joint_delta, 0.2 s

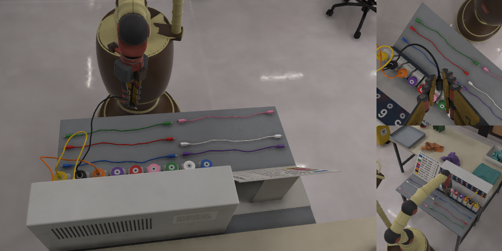R joints -13 -21 70 53 -6 76 -41, 562 101 1025, 6 -9 -99, -82 56 -10, 14. Torso joints 88. Base. Camera 1243 291 1904, -57 1 -82, -10 99 8

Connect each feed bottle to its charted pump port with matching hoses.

R526591451432525519613486 B500500500
